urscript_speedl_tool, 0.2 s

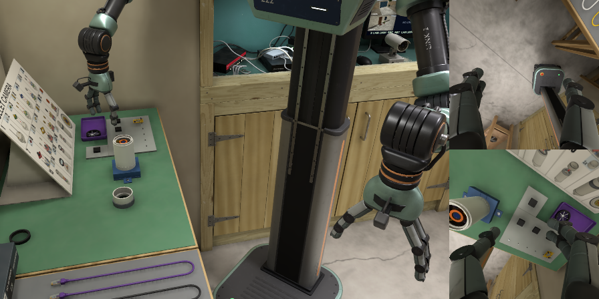R -357 645 1217, -1 100 1, -73 -2 68, 78, tips 0 -49 146, 12 46 147, -12 46 147. L 276 538 548, 0 100 0, -82 0 58, 126, tips 0 75 145, 12 -74 147, -12 -74 147. Base. Camera 1627, 1 53 85, 100 -3 0

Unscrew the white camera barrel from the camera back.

speedl(in_tool([0.019, -0.161, -0.043, 0.04, -0.03, 1.21]), a=5) # right
rq_move(102) # right
set_thumb([0.000, -0.008, 0.000]) # right
set_index([0.000, 0.000, 0.000]) # right
set_middle([0.000, -0.011, 0.000]) # right
speedl(in_tool([0.000, 0.000, 0.000, 0.00, 0.00, 0.00]), a=5) # left
rq_move(0) # left
set_thumb([0.000, 0.000, 0.000]) # left
set_index([0.000, 0.000, 0.000]) # left
set_middle([0.000, 0.000, 0.000]) # left
set_base([0.000, 0.000, 0.00])
